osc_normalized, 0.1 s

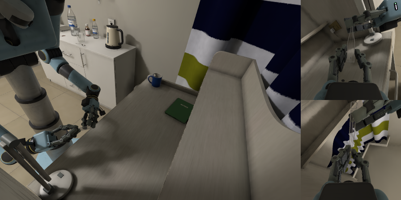R 350 -42 180, 65 68 33, -75 50 44, 0. L 338 20 125, 60 -79 -12, -70 -45 -56, 22. Camera 719 -240 644, -28 72 -63, 89 44 12

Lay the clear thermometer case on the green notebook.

[0.000, 0.000, 0.000, 0.000, 0.000, 0.000, 1.00, 0.000, 0.000, 0.000, 0.000, 0.000, 0.000, 1.00]
